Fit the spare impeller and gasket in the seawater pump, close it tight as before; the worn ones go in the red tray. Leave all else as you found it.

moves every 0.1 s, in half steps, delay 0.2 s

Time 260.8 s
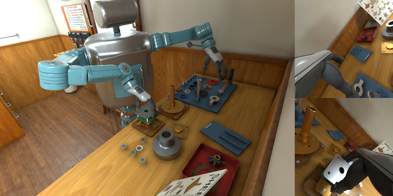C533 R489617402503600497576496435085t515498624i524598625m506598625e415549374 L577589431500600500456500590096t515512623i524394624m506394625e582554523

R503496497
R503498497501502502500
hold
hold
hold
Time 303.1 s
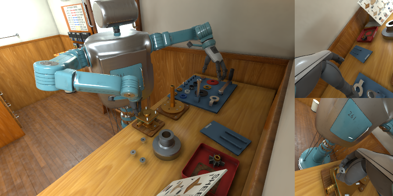C533 R478617400500600499511501599017t517529624i524561625m507561626e412549373 L577589431500600500456500590096t515512623i524394624m506394625e582554523

Rt500499500i500502500m500502500
Rt500495500i500506500m500507500
Rt499494500i500507500m499508499
Rt499497500m499505499
Rt499500500
Rm499500500
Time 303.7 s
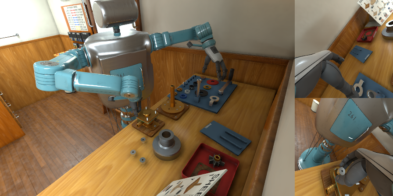C533 R478617400500600500511500599032t516522624i524568625m507570625e412550373 L577589431500600500456500590096t515512623i524394624m506394625e582554523

R498500501500494500500
R497496499500480500500
R497492499500444500500
R500490500500408500500
R503494501500392500500
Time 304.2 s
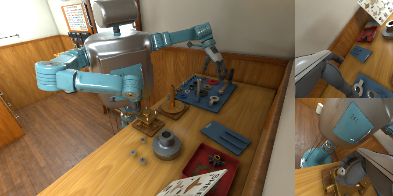C533 R478616400501600500499500600032t516523624i524570625m506570625e413550373 L577589431500600500456500590096t515512623i524394624m506394625e582554523

R500498500498388501500e584496528
R498500501498388501500
R500500500498388501500
R502500499500388500500
R502500499500388500500e540460529
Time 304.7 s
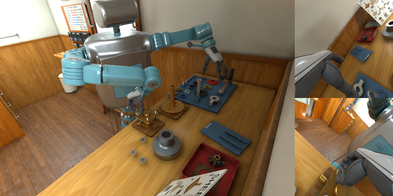C533 R478615400501600500411501545032t516523624i524570625m506570625e435550380 L577589431500600500456500590096t515512623i524394624m506394625e582554523

R500500500498388501500
R498498501498388501500e512458517
R500500500500390500500
R501500497500390500500
R500500500500390500500
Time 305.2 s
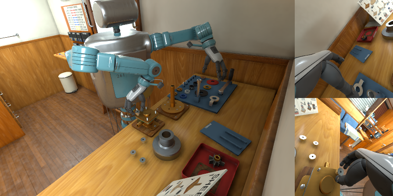C533 R478615400500600500416500446032t516523624i524570625m506570625e441540385 L577589431500600500456500590096t515512623i524394624m506394625e582554523

R500500500500388500500
R500500500501388502500
R502500499500390500500
R502500499500390500500
R501500502500388500500
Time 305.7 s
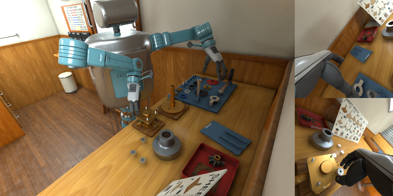C533 R478615400500600500504500400032t516523624i524570625m506570625e430534382 L577589431500600500456500590096t515512623i524394624m506394625e582554523

R500498500500388500500
R500500500502390499500
R500504500502390499500
R500506500500392500500t500503500i500497500m500498500
R501506497500406500500t500505500i500495500m500496500e454482507
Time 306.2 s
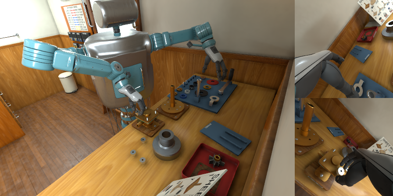C533 R478615400499600500582501443032t516523624i524570625m506570625e408532377 L577589431500600500456500590096t515512623i524394624m506394625e582554523

R503506497502428499500i500495500m500496500e479488505
R503504497501460497500t499505500i500495500m500496500
Rt499504500i500495500m500496500
R500500500500498500500t499500500i500495500m500496500
Rt500499500i499499500m500496501
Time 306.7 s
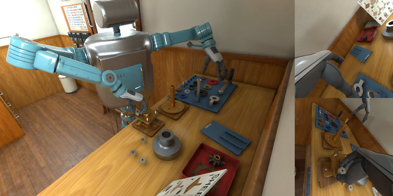C533 R478617400500600500600500504021t515528625i524564626m506565625e397530378 L577589431500600500456500590096t515512623i524394624m506394625e582554523

Rt500507498i499496499m500498499
R499502498500504500500t502521494i498491497m500493497
R497502499500522500500t503531488i498486495m499488494
R500500500501546502500t503532487i497484494m499486493
R501500497501576502500i497484494m499485493
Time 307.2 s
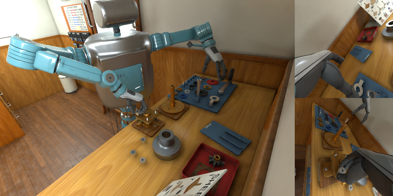C533 R478617401500600500600500498016t516531624i524561625m506563625e396532377 L577589431500600500456500590096t515512623i524394624m506394625e582554523

R501500497500600500500
R501500496497610499500e584528492
R501500496497612499500
R499500496498612501500e615512515
R498500494500612500500
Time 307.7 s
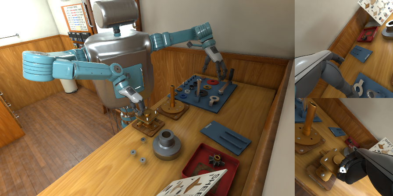C533 R478617401500600501563501422015t516531624i524560625m505563625e411542374 L577589431500600500456500590096t515512623i524394624m506394625e582555523

R496500495498612501500
R497500497499610503500e585504532
R495500498499610503500e572476537
R495500498498612501500e557470535
R495500498500612500500e541484528
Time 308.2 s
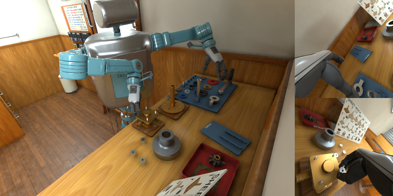C533 R479617400500600501477501403015t516531624i524560625m505563625e432545379 L577589431500600500456500590096t515512623i524394624m506394625e582554523

R495500498500612500500
R494500500500610500500
R494500500501610502500
R494500502503612501500
R494500502502612499500e475516481
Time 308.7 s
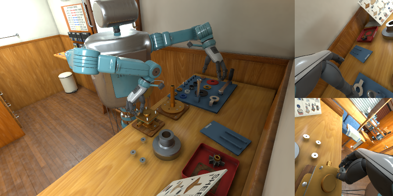C533 R478617400500600500402500479015t516531624i524560625m505562625e442545385 L577589431500600500456500590096t515512623i524394624m506394625e582554523

R494500502500610500500t501531487
R497500503500610500500
R497500503501612497500
R497500503501612497500
R499500504502612499500
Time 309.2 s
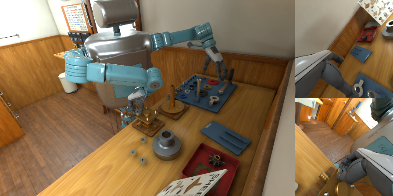C533 R478617400500600499424500565015t516531624i524560625m505562625e435548380 L577589431500600500456500590096t515512623i524394624m506394625e582554523

R499500504502606499500t501524491i498489496m500490495
R501500504501584497500t500508498i499496499m500496499
R501500502499556498500t501500500i500501500m500501500
R501498502499524498500t501499500i500502500m500501500
R502496499501492497500t501499500i500503500m500502500
